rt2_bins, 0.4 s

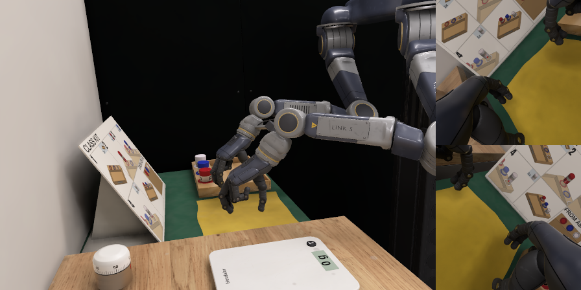R 511 -8 65, 2 0 -100, 97 24 2, 59, tips 15 9 124, 24 84 125, 6 84 125, -10 40 66, -21 39 60. L 515 178 64, 0 0 -100, -96 28 0, 60, tips 15 -10 125, 24 -84 125, 6 -84 125, -10 -40 66, -21 -39 59. Base. Camera 681 945 422, -14 -96 -24, -99 16 -7

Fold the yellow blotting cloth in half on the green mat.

0 129 128 128 128 128 128 97 128 128 128 128 128 128 128 128 128 128 128 128 128 128 128 128 128 128 128 128 128 96 128 128 128 128 128 128 128 128 128 128 128 128 128 128 128 128 128 128
